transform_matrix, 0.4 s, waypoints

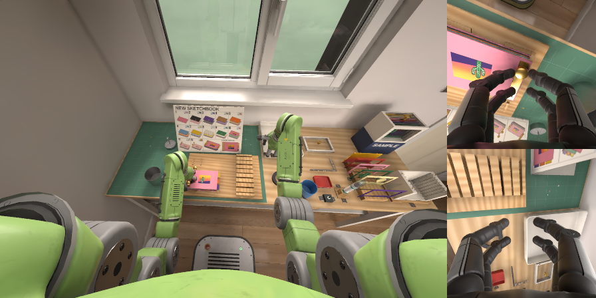R 573 -215 188, 25 4 -97, 97 -1 25, 39, tips 19 -28 147, 18 28 147, -18 28 147, -18 -28 147. L 429 215 71, 14 4 -99, -31 95 0, 21, tips 18 18 147, 18 -19 147, -18 -18 146, -18 17 147. Base. Head 2 55. Camera 105 3 835, 58 2 -82, 4 -100 0
right matrix: 0.002 0.967 0.254 0.573 0.999 -0.013 0.043 -0.215 0.044 0.254 -0.966 0.188; gripper: 0.039; thumb: 0.019 -0.028 0.147; index: 0.018 0.028 0.147; middle: -0.018 0.028 0.147; ring: -0.018 -0.028 0.147
left matrix: -0.941 -0.312 0.135 0.429 -0.309 0.950 0.043 0.215 -0.142 -0.001 -0.990 0.071; gripper: 0.021; thumb: 0.018 0.018 0.147; index: 0.018 -0.019 0.147; middle: -0.018 -0.018 0.146; ring: -0.018 0.017 0.147
base: 0.000 0.000 0.000
head: 0.042 0.954

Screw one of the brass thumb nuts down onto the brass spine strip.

right matrix: 0.002 0.967 0.254 0.573 0.999 -0.013 0.043 -0.215 0.045 0.254 -0.966 0.188; middle: -0.018 0.027 0.147
left matrix: -0.893 -0.431 0.128 0.429 -0.427 0.902 0.060 0.217 -0.141 -0.001 -0.990 0.071; gripper: 0.002; thumb: 0.018 0.003 0.141; index: 0.018 0.003 0.138; middle: -0.018 0.003 0.138; ring: -0.018 -0.003 0.138
